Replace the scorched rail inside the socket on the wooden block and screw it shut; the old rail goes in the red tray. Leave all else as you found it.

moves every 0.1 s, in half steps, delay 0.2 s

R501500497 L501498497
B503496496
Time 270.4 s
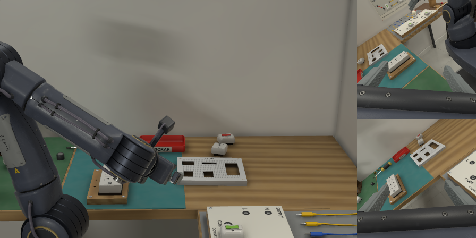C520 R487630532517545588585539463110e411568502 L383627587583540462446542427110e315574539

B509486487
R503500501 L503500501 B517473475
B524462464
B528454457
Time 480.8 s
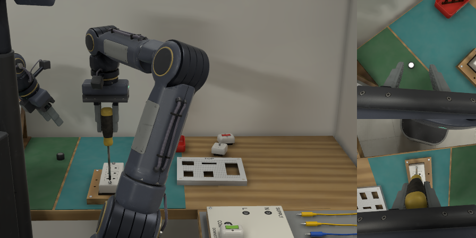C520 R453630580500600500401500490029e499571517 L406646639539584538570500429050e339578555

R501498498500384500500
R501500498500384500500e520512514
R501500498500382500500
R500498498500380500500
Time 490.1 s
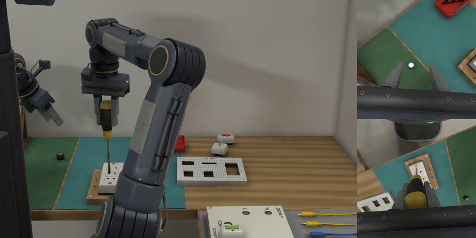C520 R453624581499600500404499527029e497569515 L406646639539584538570500429050e339578555

R513502528503564545500
R516506529500566548500
R516508529492566551500
R514506532486564553500 L503496497500502502500
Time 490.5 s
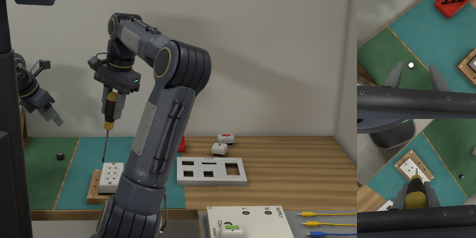C520 R455622586476597508424476560029e500569509 L406646639539584538570500429050e339578555

R514504532483560554500 L515490492505510503500e495506503
R516504529479558555500 L531482482510518506500e489510505
R516504529473556558500 L550470471516532508500e484512510
R516504529469550559500 L569458462521544511500e492508510
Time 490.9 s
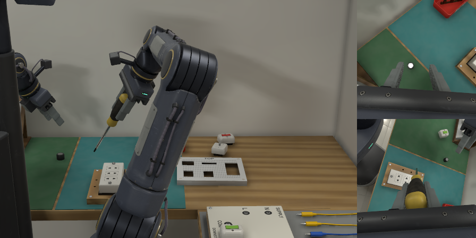C520 R459623593447582519474462589029e503570504 L408645639540583538568501427050e338578555

R517504529466544560500 L580452457526550514500e503504512
R517500529462540561500e530518530 L585450454528552514500e508502516
R517500529458536564500e534522537 L589448453530554513500e512502522
R519500528456530565500 L587448453531554515500
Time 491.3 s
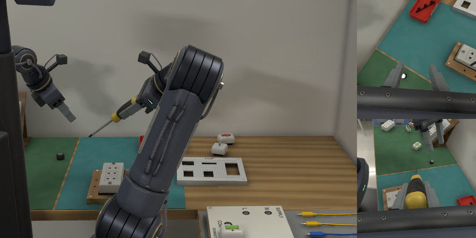C520 R462625600424558529524483596029e507571506 L421638631544581538542519411050e337580557

R519500528454522563500 L585448454533552515500
R519498528452518564500 L585450454532550513500
R519498528452514566500 L584450456532550513500
R521498526454508563500 L576454458532544511500
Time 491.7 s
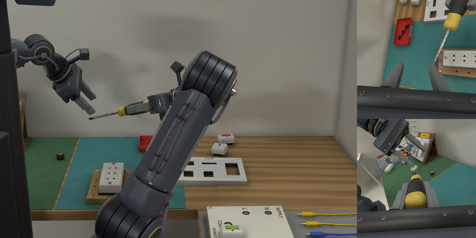C520 R467625606410528534542531585029e514577515 L440626621551577538502543410050e341580562

R517500518465502550500 L556466469525532508500
R511500512475500533500 L538478478516522506500
R503498505488500517500 L517486487507512502500
L503494495502504500500
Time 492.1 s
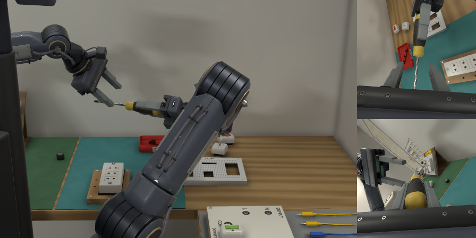C520 R472625612407497537523572565029e521585524 L456617612557573537471560426050e347581570

R498498499500500500500
L500500498
hold
hold
